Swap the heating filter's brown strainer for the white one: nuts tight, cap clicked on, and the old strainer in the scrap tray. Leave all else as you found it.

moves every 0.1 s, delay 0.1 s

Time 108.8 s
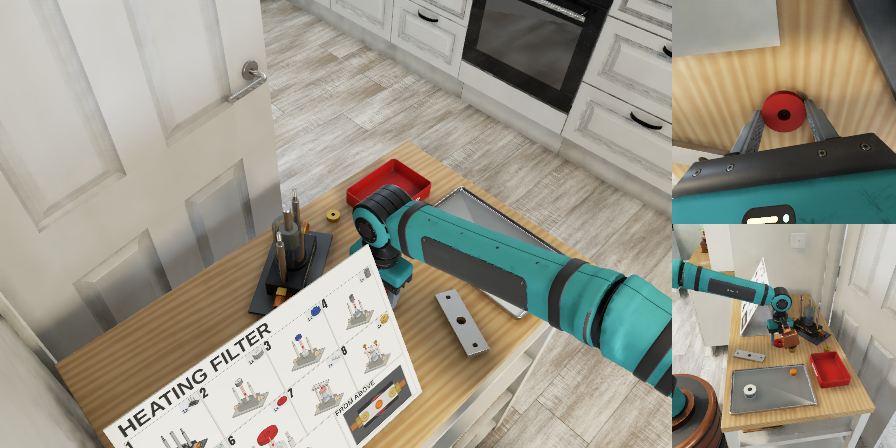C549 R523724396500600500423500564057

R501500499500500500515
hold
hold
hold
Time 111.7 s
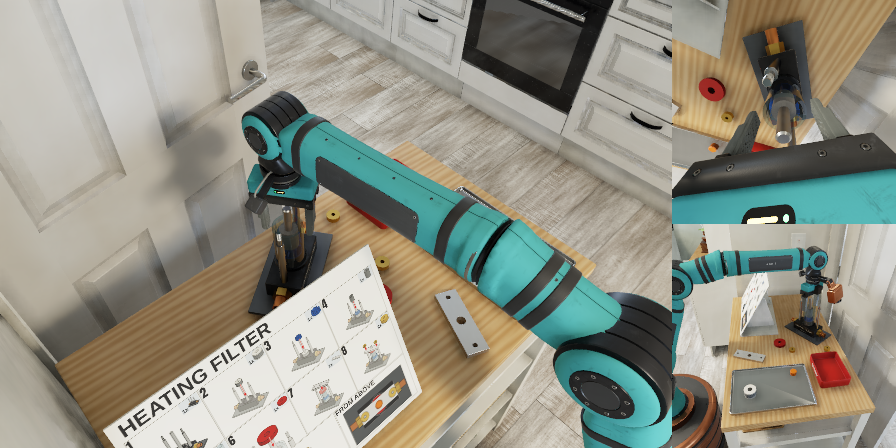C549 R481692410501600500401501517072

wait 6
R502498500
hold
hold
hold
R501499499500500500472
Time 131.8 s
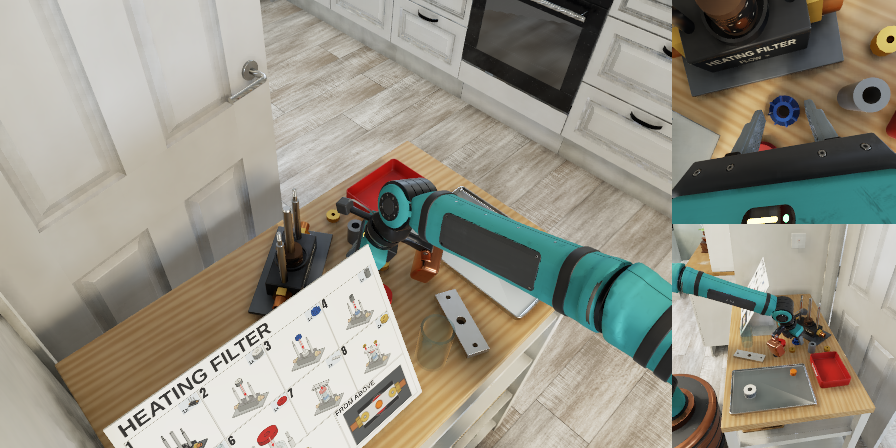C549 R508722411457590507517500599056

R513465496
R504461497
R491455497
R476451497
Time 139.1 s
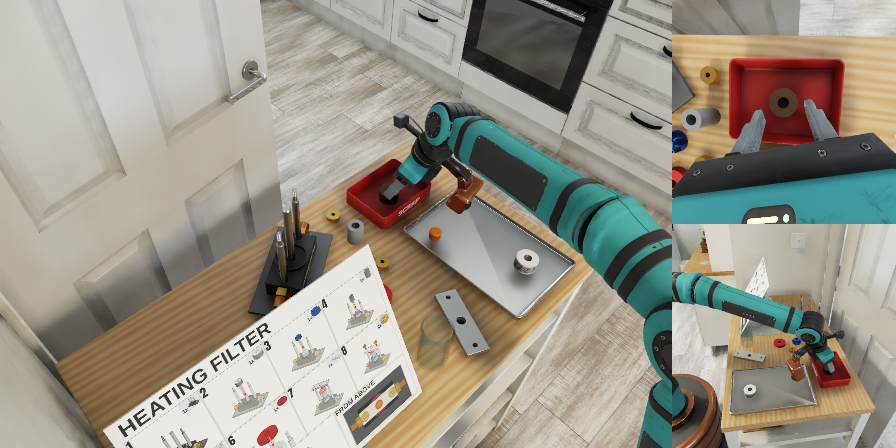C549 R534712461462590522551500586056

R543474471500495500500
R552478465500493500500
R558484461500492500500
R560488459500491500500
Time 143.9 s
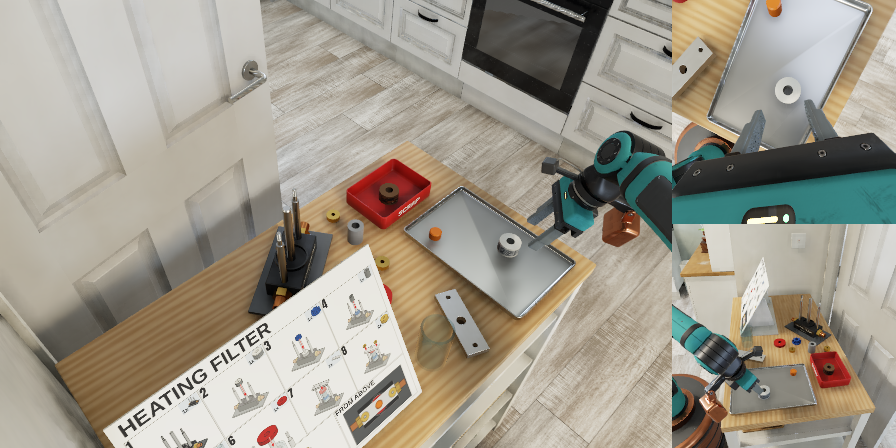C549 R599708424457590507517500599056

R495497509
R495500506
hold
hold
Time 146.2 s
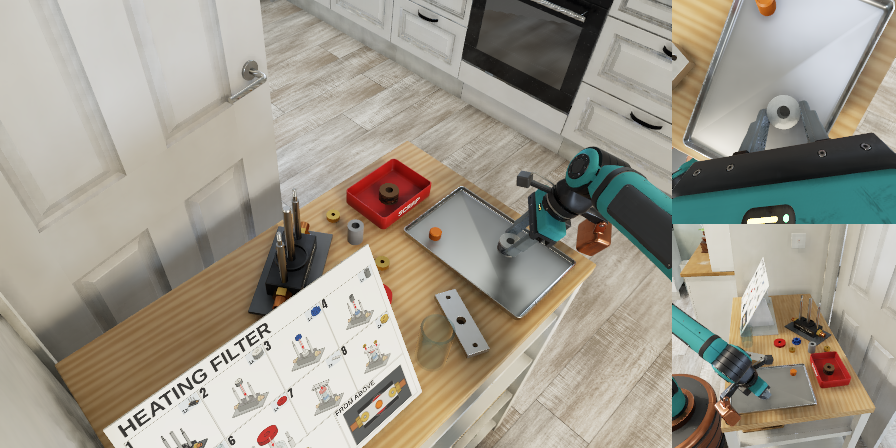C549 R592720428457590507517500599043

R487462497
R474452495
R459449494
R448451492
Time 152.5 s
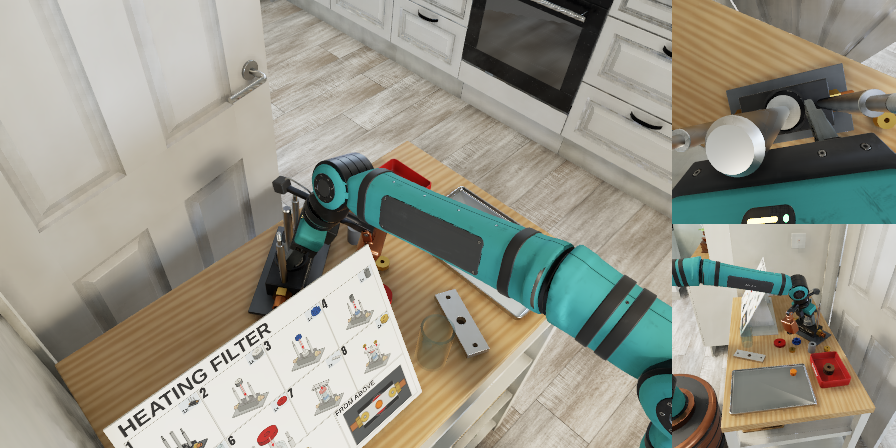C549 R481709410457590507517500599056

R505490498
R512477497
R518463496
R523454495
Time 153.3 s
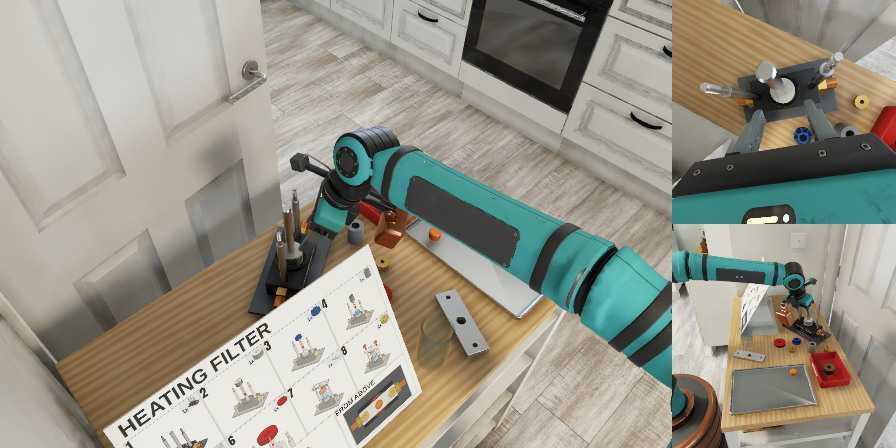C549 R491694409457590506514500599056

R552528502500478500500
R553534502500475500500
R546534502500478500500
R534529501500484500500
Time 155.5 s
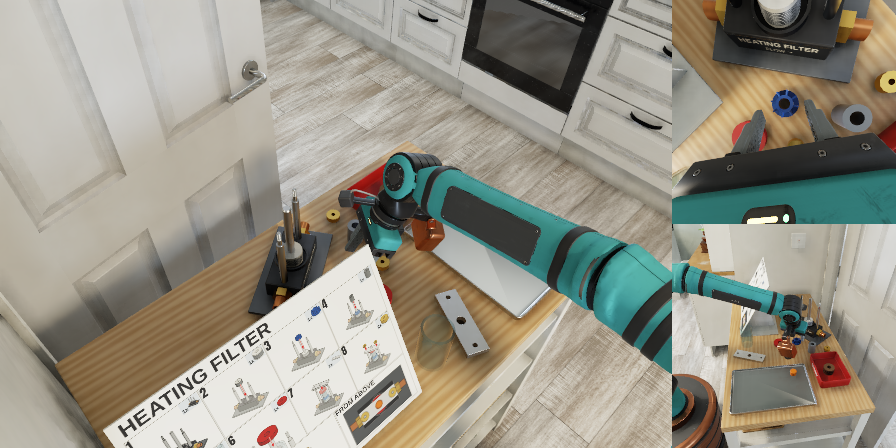C549 R510718411458590490477500597056

hold
hold
hold
hold
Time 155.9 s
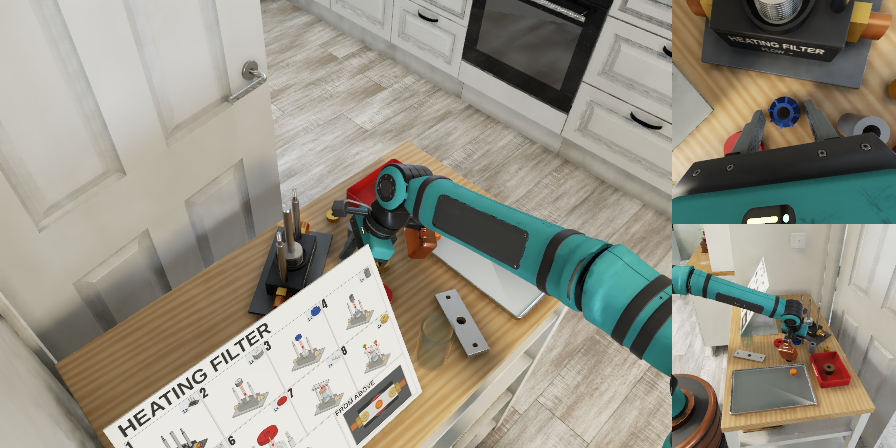C549 R508723410458590490478500597056

R501499499500500500474
hold
hold
hold
R500490499500501500500
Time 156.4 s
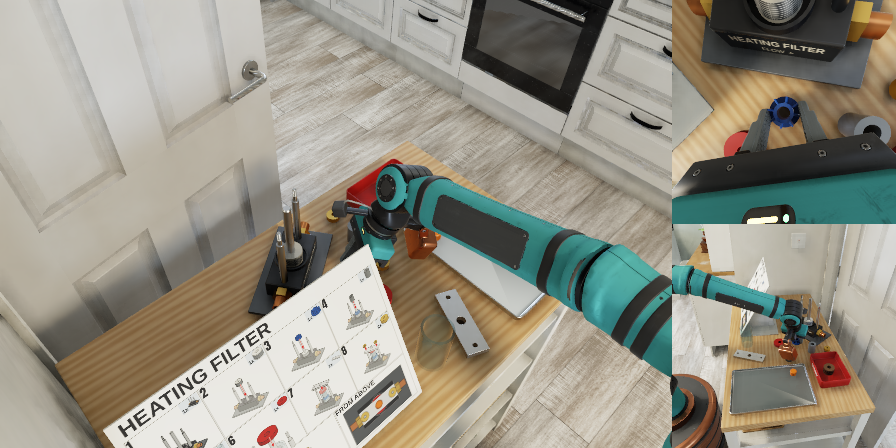C549 R508723410458590490478500597039

R500475498500502500500
R500456496500504500500
R500441491500506500500
R497432488500509500500
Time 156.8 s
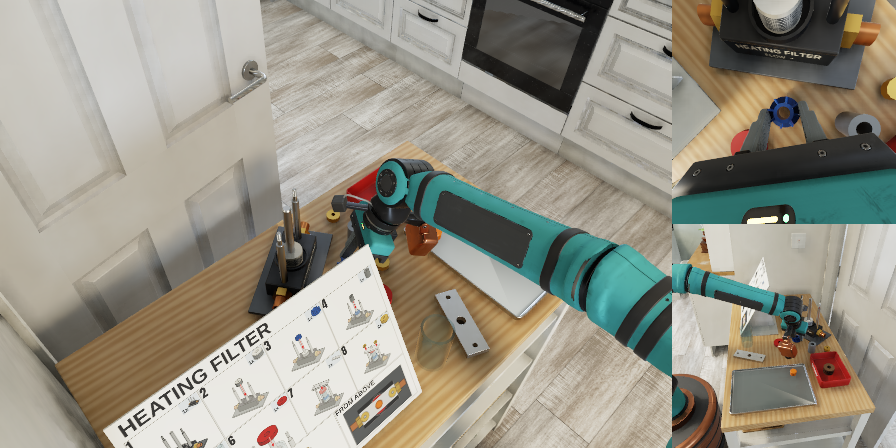C549 R508717410458590491479500598039

R492428485500511501500
R486428487500513501500
R480429490500514501500
R472432494500514500500
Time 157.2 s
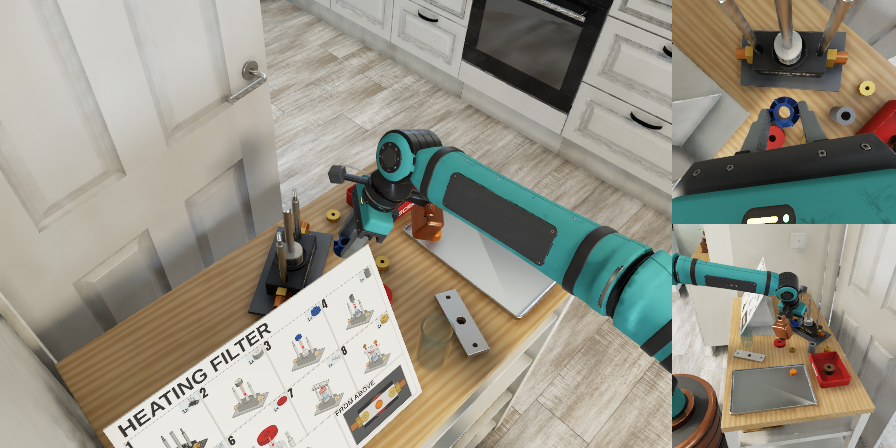C549 R506695406457590496491500600039

R464436499500514500500
R456445506500513500500
R450457512500512501500
R452474515500510501500
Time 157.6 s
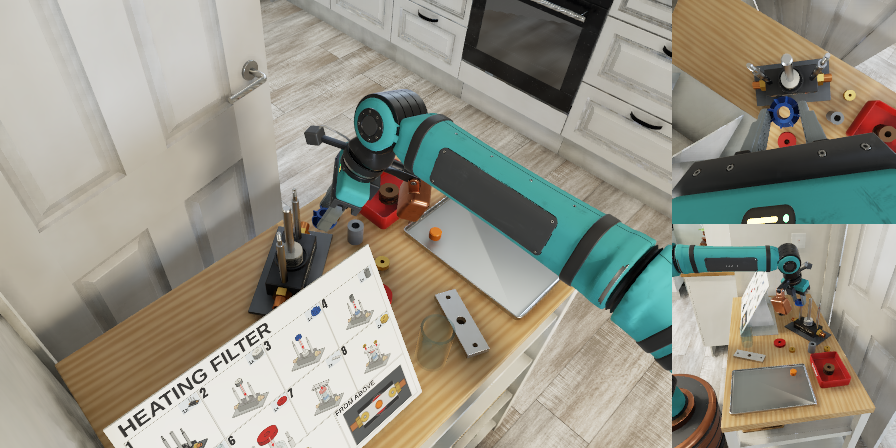C549 R495674405457590503507500600039

R462494514500507501500
R475507510
R488511505500502501500
R496508502
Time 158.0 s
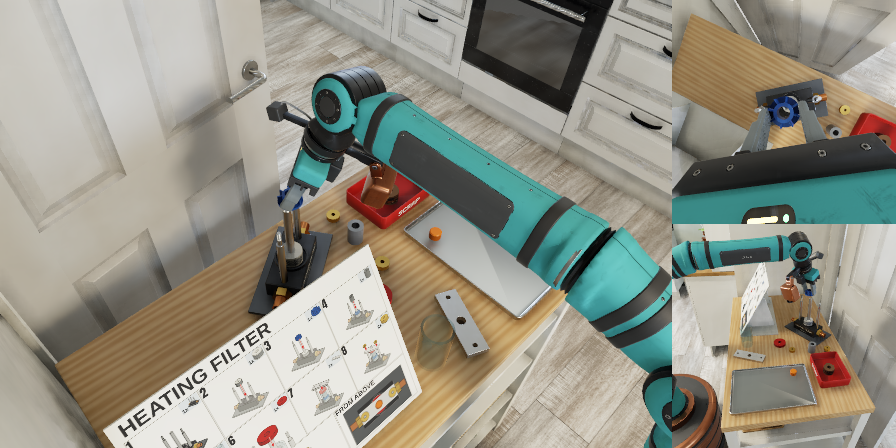C549 R482670409458590507516500599039

R500504500
hold
hold
hold
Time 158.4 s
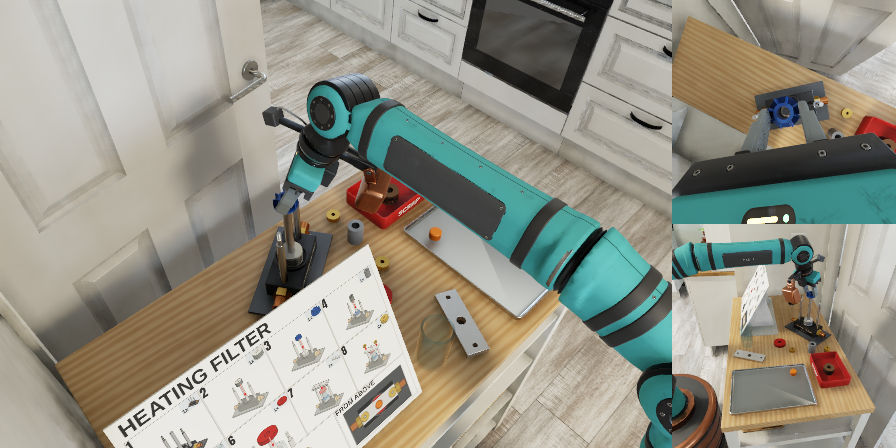C549 R480672410457590507517500599039

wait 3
R502498500
hold
hold
R502505500
R502514500
R502528500
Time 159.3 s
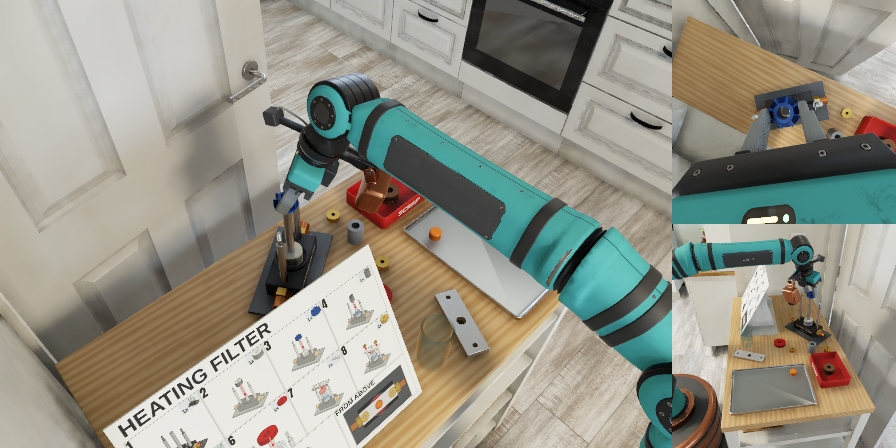C549 R480672410457590507517500599039

R502540500
R502551499
R502557499
R502556499500501500500
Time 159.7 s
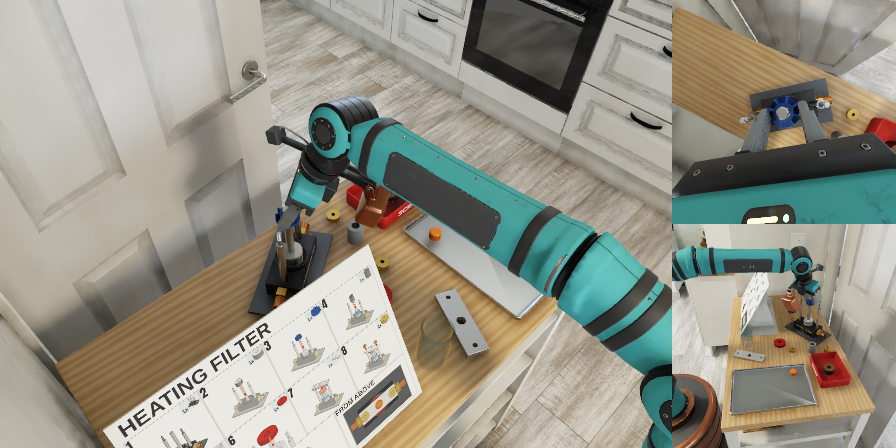C549 R480684410457590507516500599039

R502549500
R502535500
R502523499
R502511499
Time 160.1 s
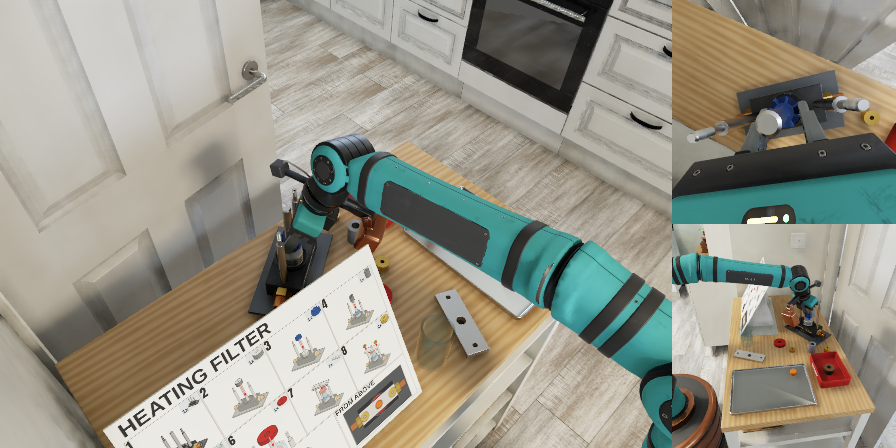C549 R480701410457590507517500599039

hold
hold
hold
R501499500500500500517
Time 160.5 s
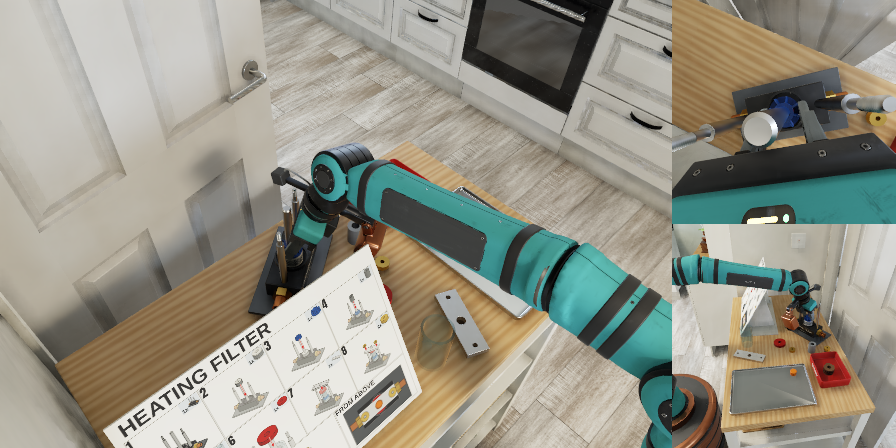C549 R480704410457590508517500598039

hold
hold
hold
R505491498
R511478497
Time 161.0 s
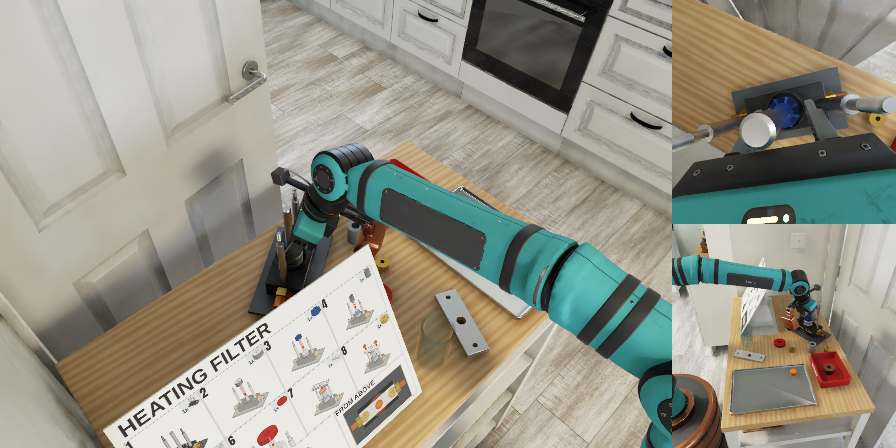C549 R480704410457590507517500598056

R518463496
R523453495
R526458500500498499500
R528472508499496496500
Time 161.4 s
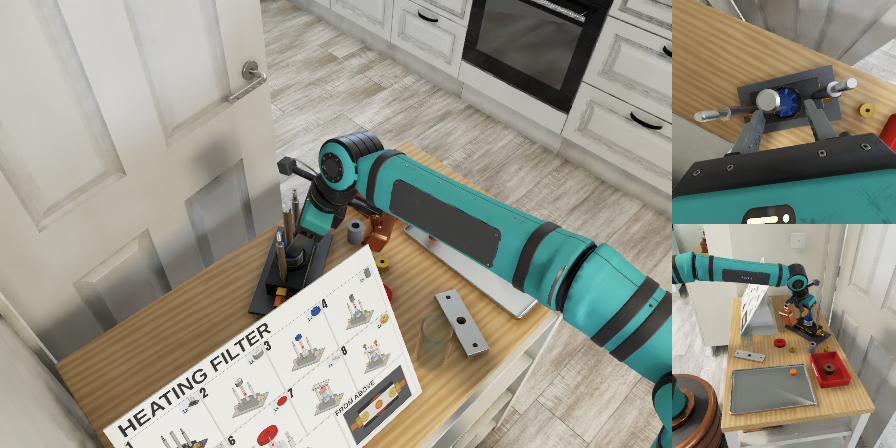C549 R485695409457590508517500598056

R532491520499492491500
R537508530498488485500
R541520537498484481492
R542526539499481478500
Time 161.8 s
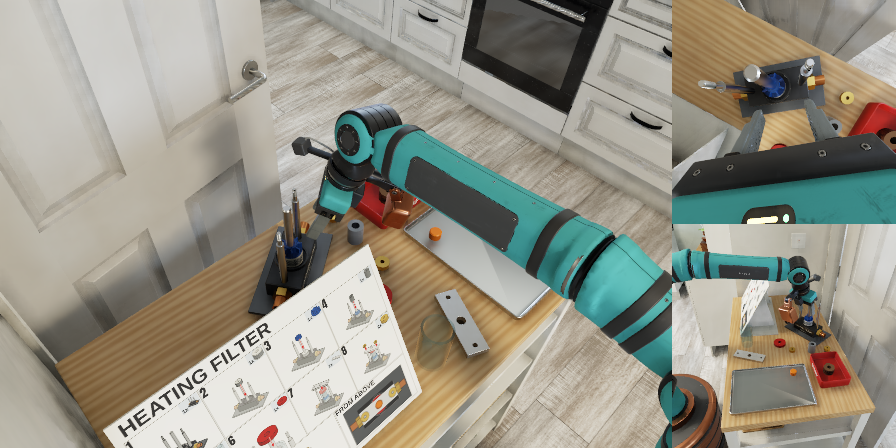C549 R494690414464593504510500599056

R540532539500481477500
R538536536501481478500
R532536530502484481500
R523532522502488486500
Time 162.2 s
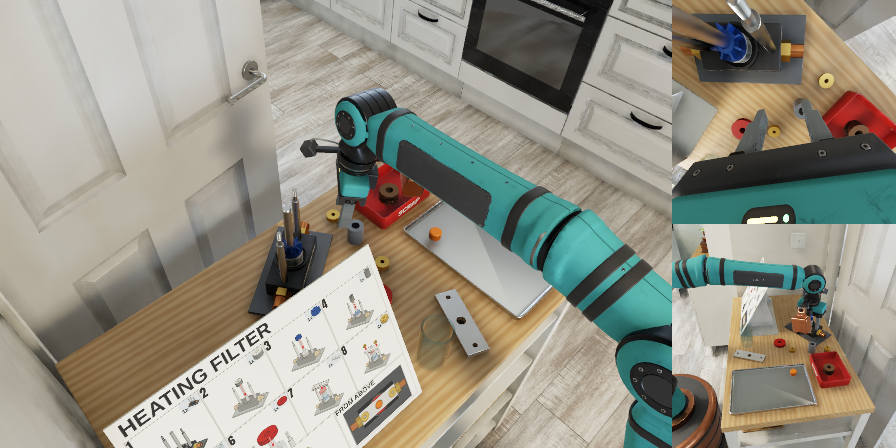C549 R506699427487599499490500599048

R514524512501493491500
R507516506501496495500
R503509502
hold
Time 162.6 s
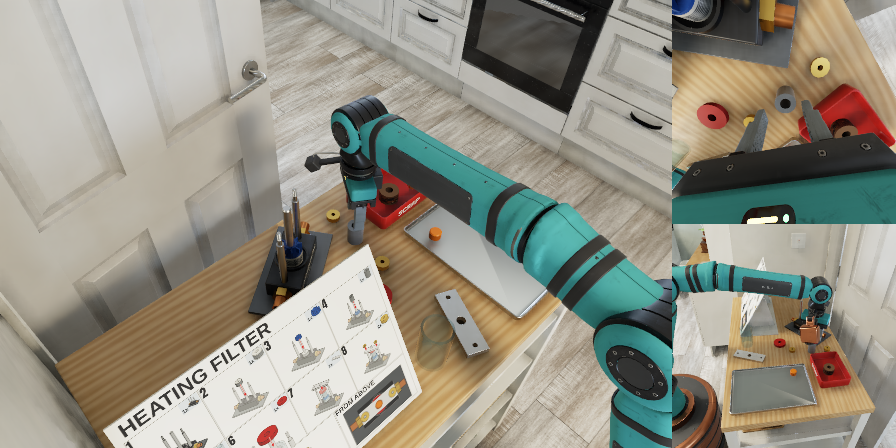C549 R512708433499600499479500598048

hold
hold
R501499499
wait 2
R501508500
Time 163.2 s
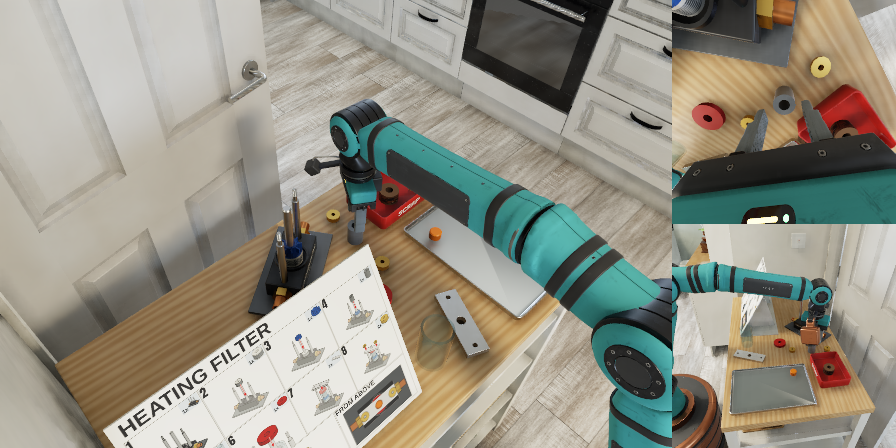C549 R512710433500600500478500598048

R501517500
R501525500
R501525499
R501518499
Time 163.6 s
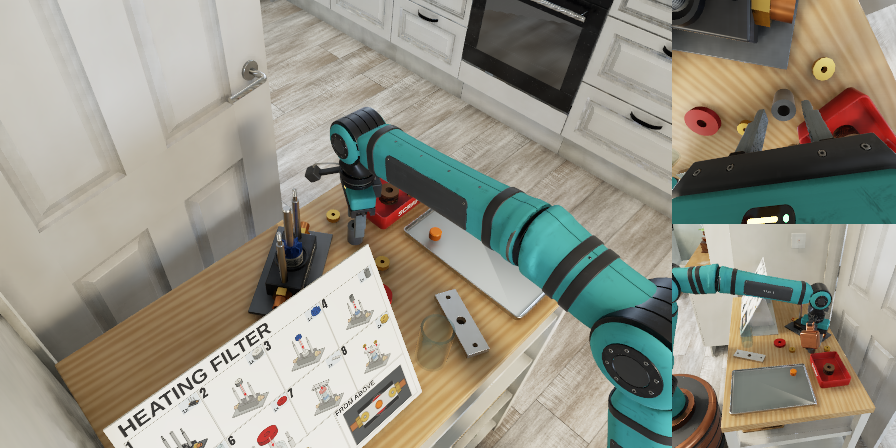C549 R512715433500600500478500598048

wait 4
R501499499500500500472
hold
hold
hold
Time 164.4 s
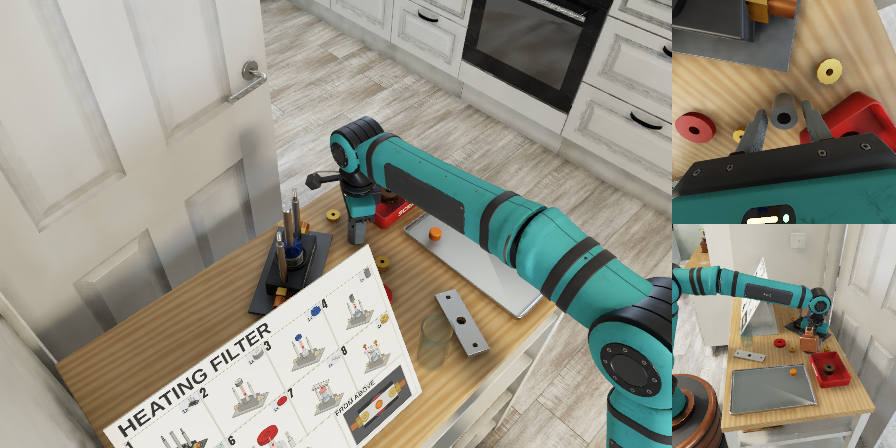C549 R512719433500600500478500598048

hold
hold
hold
hold
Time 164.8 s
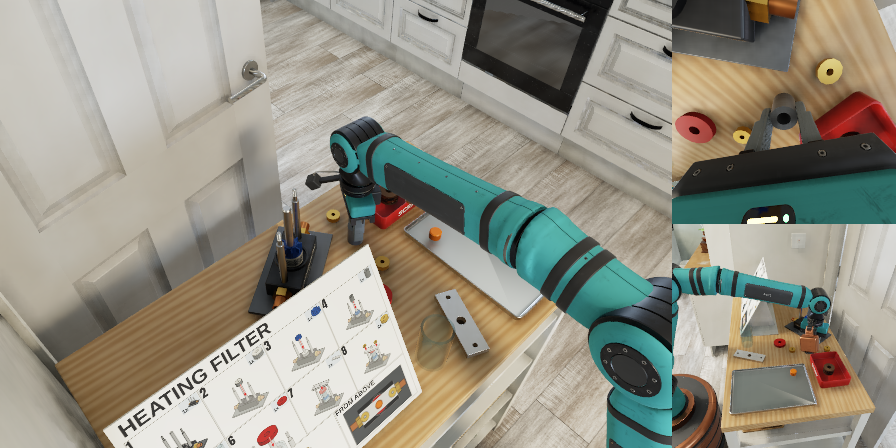C549 R512719433500600500478500598032

R501490499
R501474499500499500500
R500454494500496500500
R499439488500493500500
R496431479500491500500
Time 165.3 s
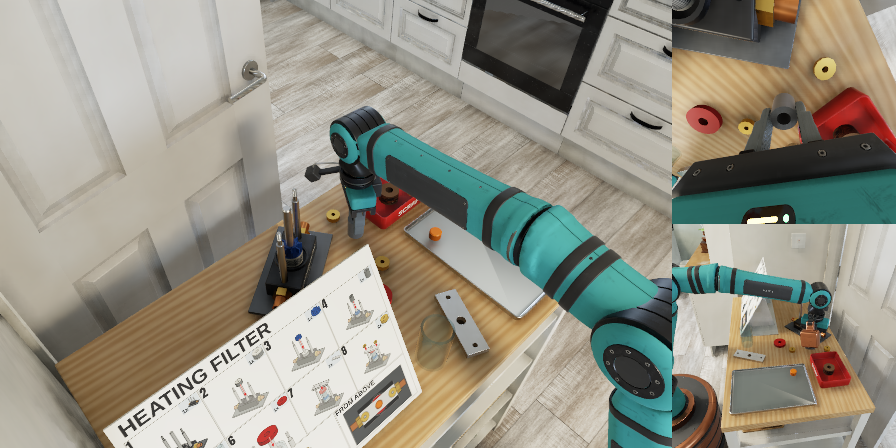C549 R512711432500600500476500597032

R492430472500489500500
R487431467500487500500
R481435465500486500500
R472439464500486500500
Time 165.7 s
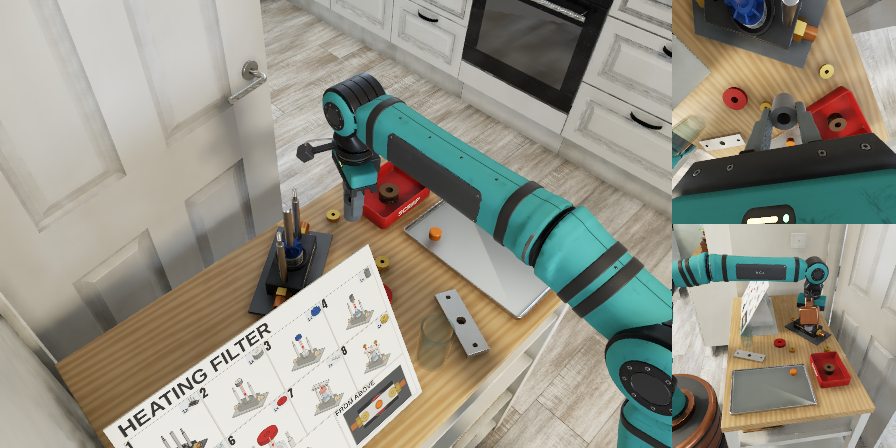C549 R509689424501600500464500593032

R464443466500486500500
R454450470500487501500
R445458477499488501500
R445472485499490501500
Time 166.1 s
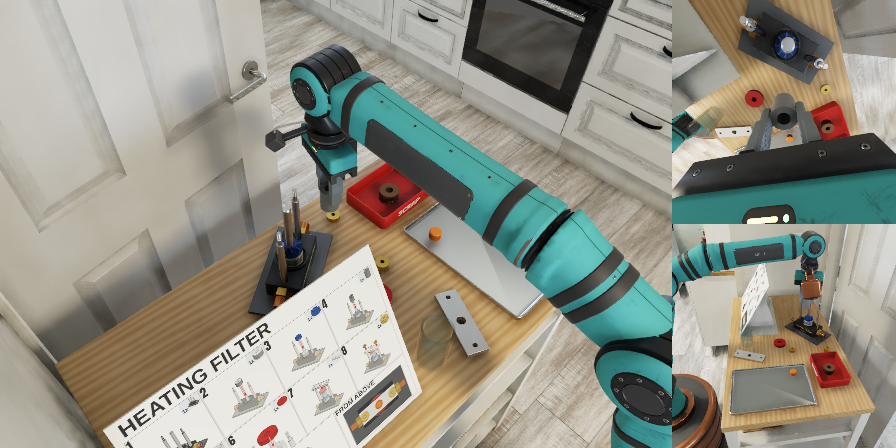C549 R498671413501600501450500587032

R452486492499492500500
R466498497
R481504499500497501500
R492504500
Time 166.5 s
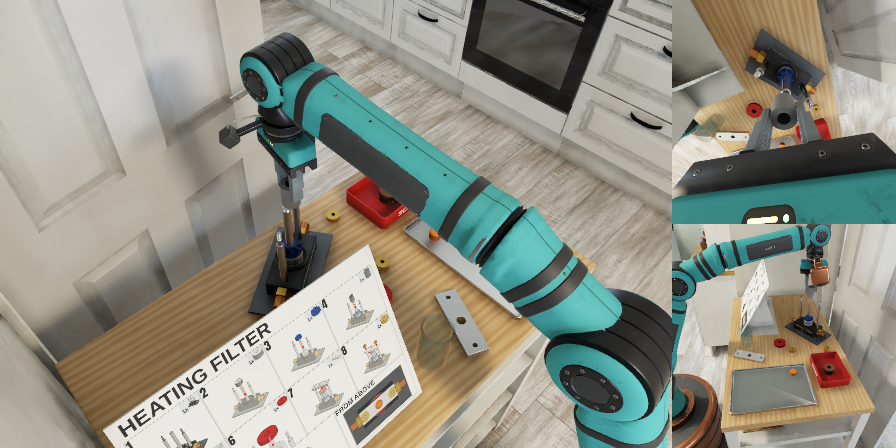C549 R482667410501600500443501582032

hold
hold
R501499500
hold
hold
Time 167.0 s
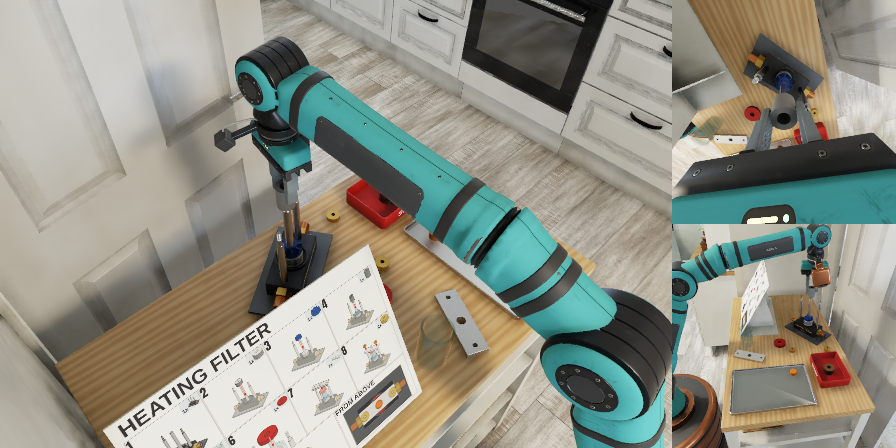C549 R481668410500600500442500582032

hold
R501505499
R501514499
R501525499
R502533499
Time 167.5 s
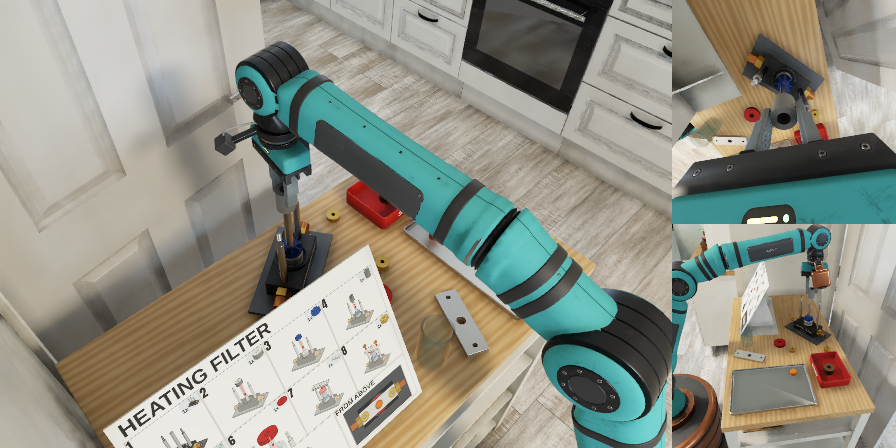C549 R481671410500600500442500582032

R502541500
R502546500
R502545499
R502538499
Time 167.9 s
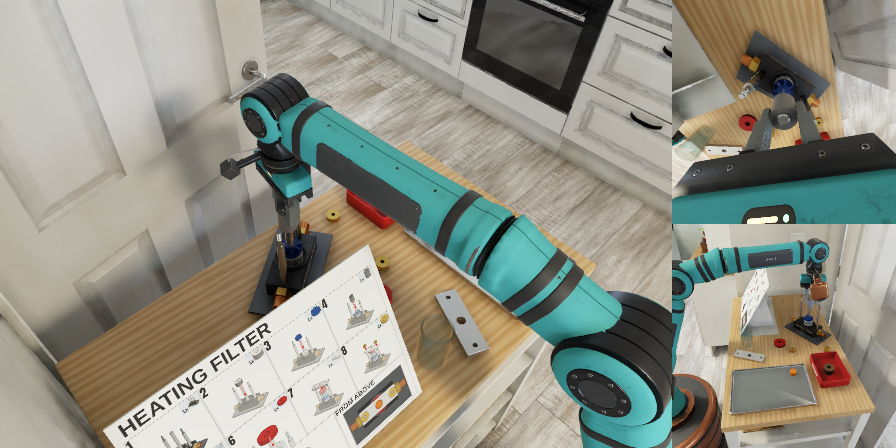C549 R481685410500600500442500582032

R502527499
R501518499
R501509500
hold
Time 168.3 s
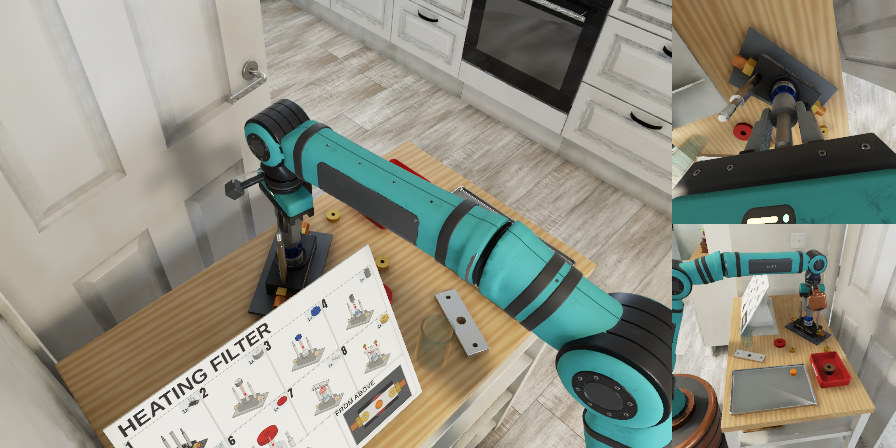C549 R481694410500600500442500582032

hold
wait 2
R501500499500500500516
hold
hold
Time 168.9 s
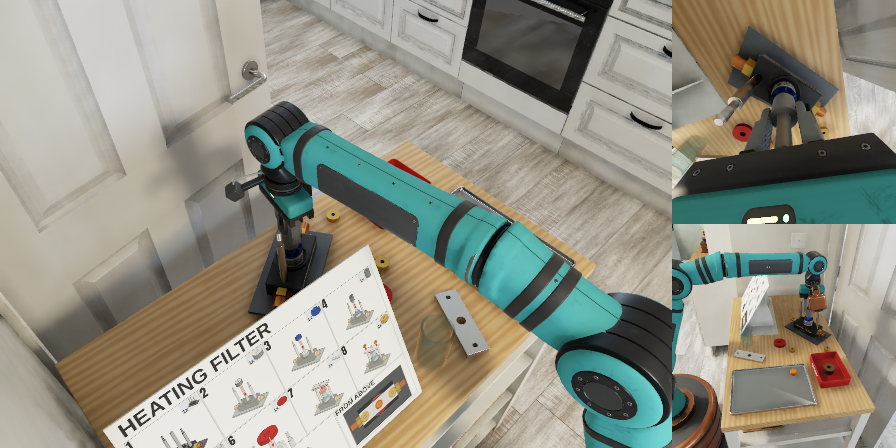C549 R481695410500600500442500582036

hold
R502495500
R502479500
R502461500
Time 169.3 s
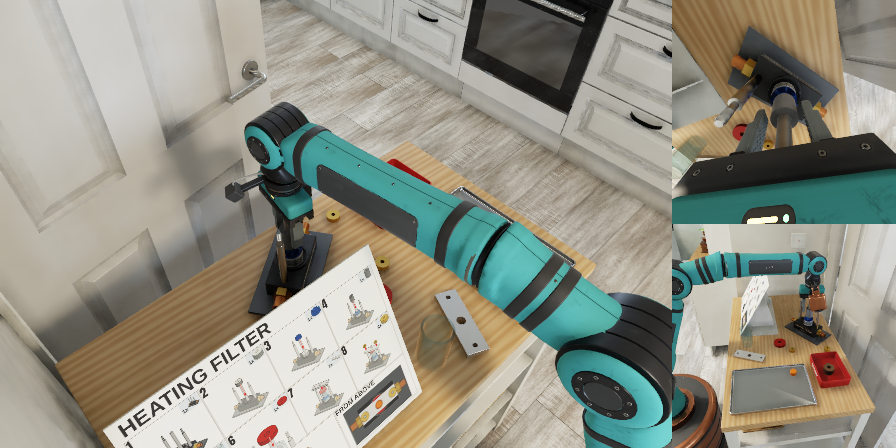C549 R481695410500600500442500582048

R501444500
R503438500
R513447500500499500500
R527461500500498500500
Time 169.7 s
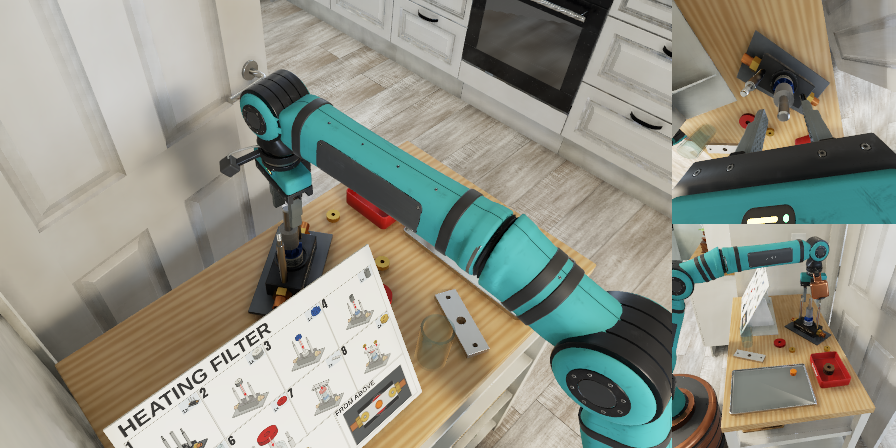C549 R481679410500600500442500582048

R545476498500496500500
R559486494500494500524
R568495489500492500500
R571500483500491500500
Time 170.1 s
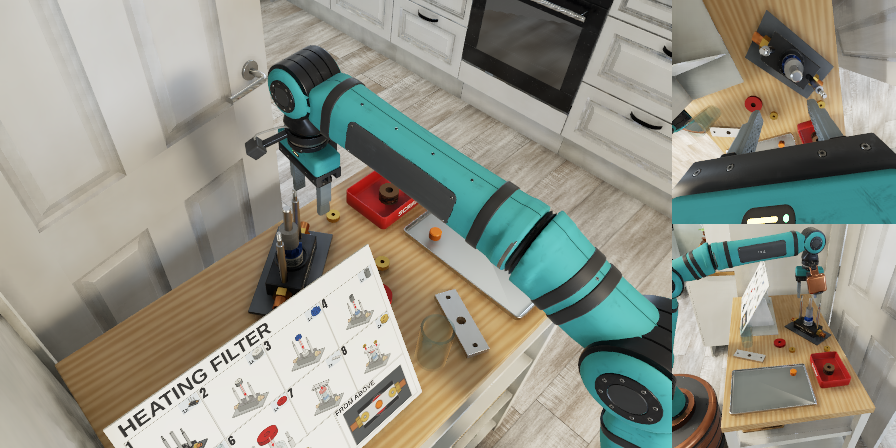C549 R495671410500600500439500579072

R569505476500491500500
R566508470500491500500
R562511464500490499500
R559513459500489499500
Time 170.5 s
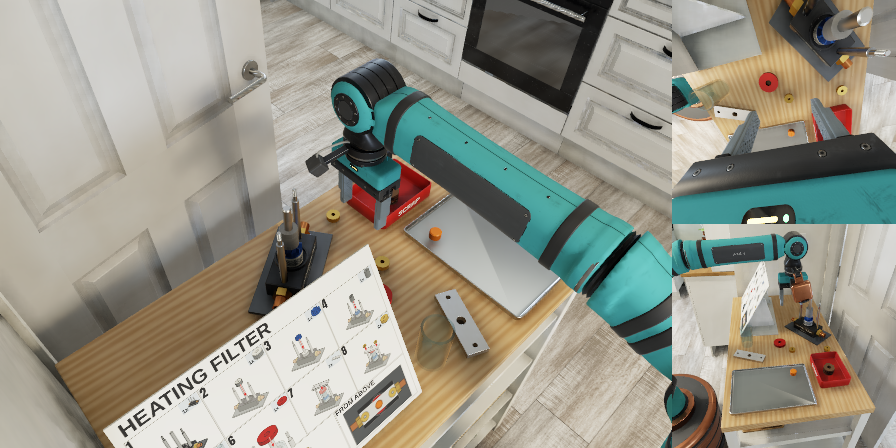C549 R517673403500600500431500572072

R554516454500489499500
R549519450500490500500
R544522446500490500500
R538525444500491500500
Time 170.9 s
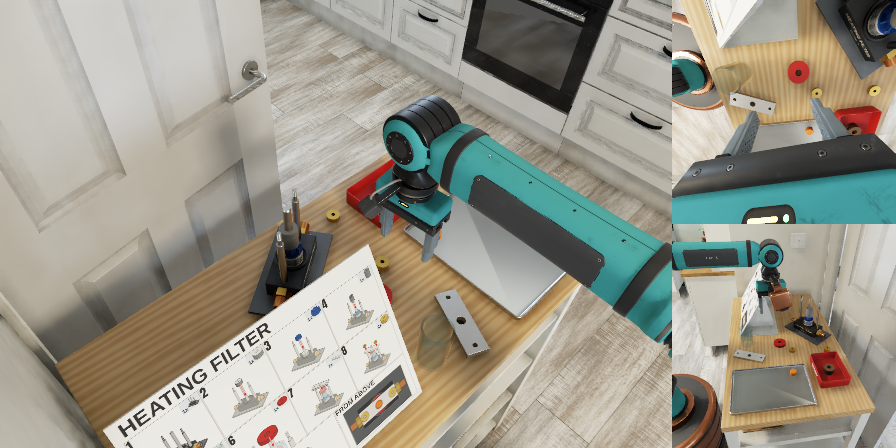C549 R534679389500600500423500564072

R532530443500491500500
R526533446500493500500
R518533456500494500500
R511529469500496500500
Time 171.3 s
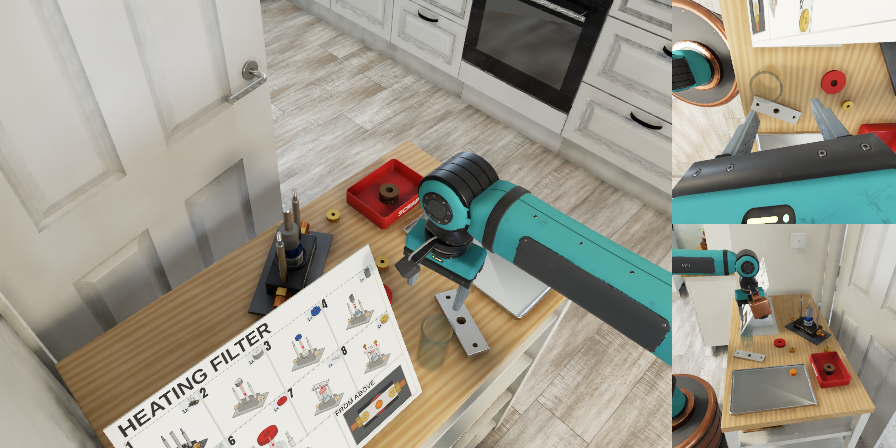C549 R544689371500600500417500556072

R505522482
R502515491
hold
hold
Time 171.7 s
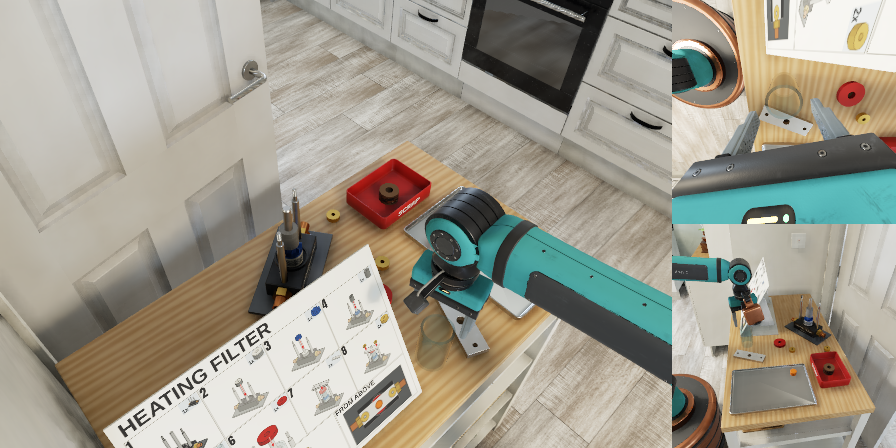C549 R546696365500600500416500554072

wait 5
R500500499
hold
hold
R500509499
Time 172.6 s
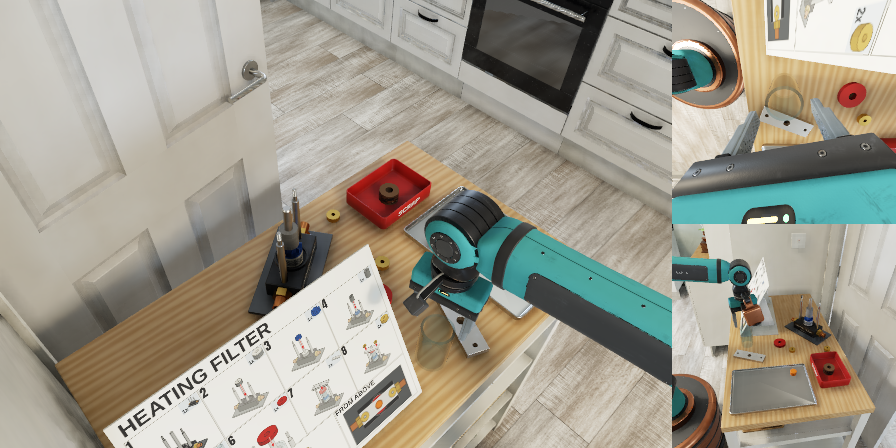C549 R546697365500600500416500554072

R500520499
R500528499
R500529499
R500520499
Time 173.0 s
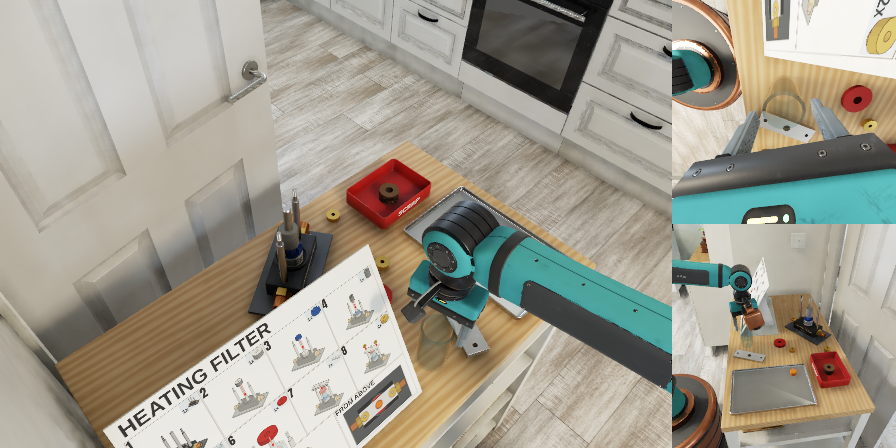C549 R546703365500600500416500554072

hold
hold
hold
hold
R501499499500500500472
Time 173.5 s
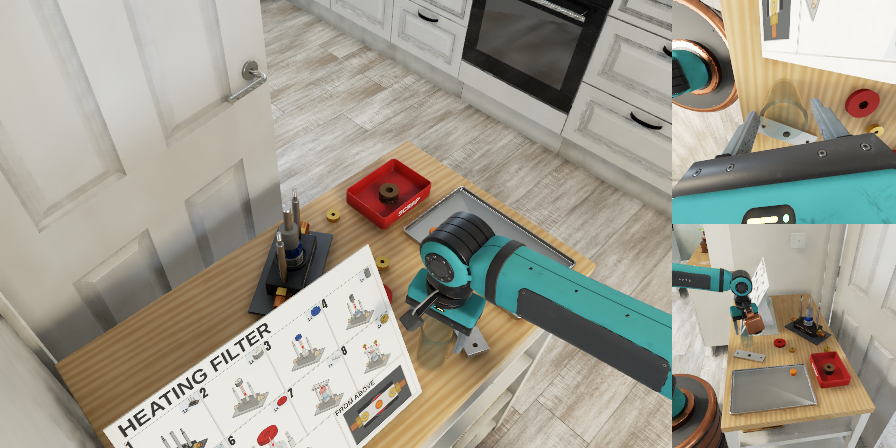C549 R546707365500600500416500554072

hold
hold
hold
R501491501500499500500
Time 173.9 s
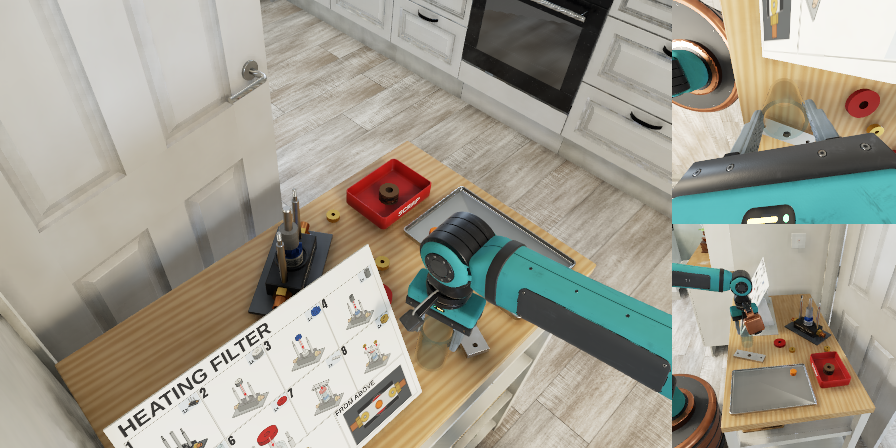C549 R546707365500600500416500554057

R500478503
R497462511500498500500
R493451524500497500500
R488446536500495500500
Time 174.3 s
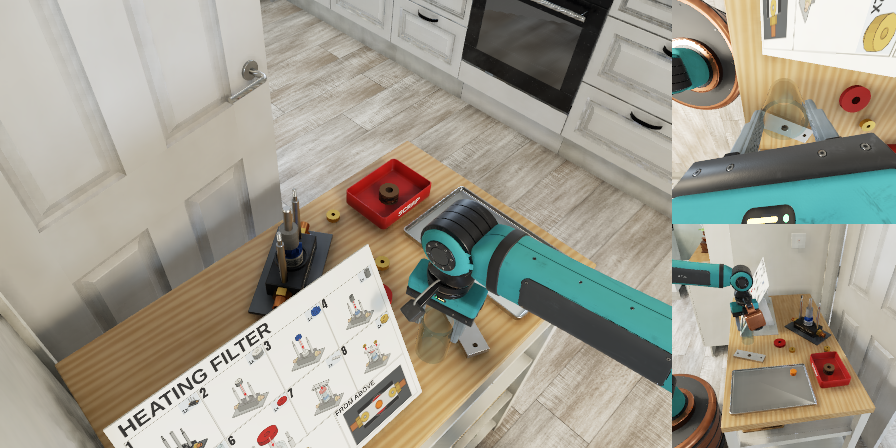C549 R545700367500600500415500552057

R482447545500493500500
R477450548500492500500
R473452549500492500500
R468454548501492500500
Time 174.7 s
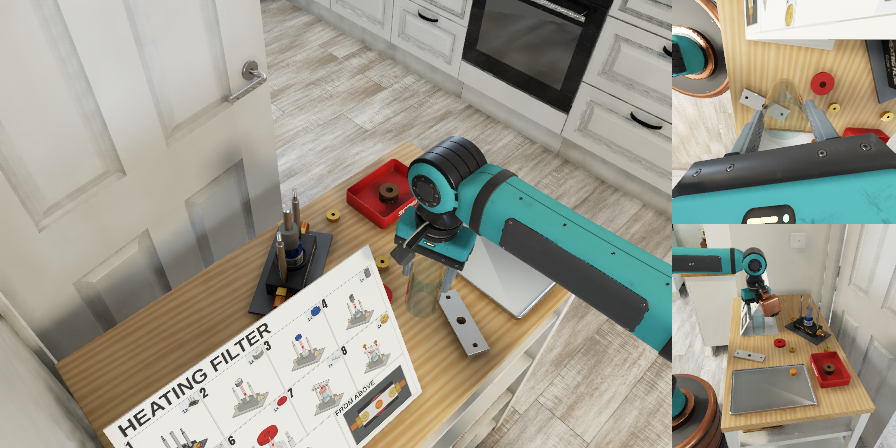C549 R539683381500600500411500546057

R463456547501491500500
R459458544501491500500
R454460541500490500500
R450462538500491500500
